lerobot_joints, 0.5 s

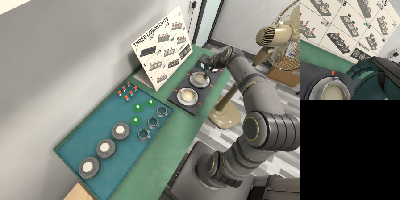R joints 74 7 15 101 21 41 -38, 341 -368 110, 0 -1 -100, 84 -55 1, 60, tips 13 3 104, 20 75 105, 6 76 105. Torso joints 479. Base. Camera 234 185 688, 34 -38 -86, -80 -60 -5
{"j1.pos": 74.2, "j2.pos": 6.5, "j3.pos": 15.5, "j4.pos": 100.7, "j5.pos": 21.0, "j6.pos": 40.6, "j7.pos": -38.2, "grip.pos": 74, "thumb_x.pos": 12.7, "thumb_y.pos": 3.4, "thumb_z.pos": 104.5, "index_x.pos": 20.0, "index_y.pos": 75.4, "index_z.pos": 105.4, "middle_x.pos": 5.9, "middle_y.pos": 75.7, "middle_z.pos": 104.9, "t1.pos": 478.9, "forward.pos": 0.0, "left.pos": 0.0, "turn_left.pos": 0.0}

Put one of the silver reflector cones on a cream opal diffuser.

{"j1.pos": 69.0, "j2.pos": -9.6, "j3.pos": 18.3, "j4.pos": 117.4, "j5.pos": 35.5, "j6.pos": 46.8, "j7.pos": -58.0, "grip.pos": 74, "thumb_x.pos": 12.8, "thumb_y.pos": 3.3, "thumb_z.pos": 104.5, "index_x.pos": 20.0, "index_y.pos": 75.7, "index_z.pos": 105.4, "middle_x.pos": 5.9, "middle_y.pos": 75.9, "middle_z.pos": 105.0, "t1.pos": 478.9, "forward.pos": 0.2, "left.pos": -0.1, "turn_left.pos": 0.0}
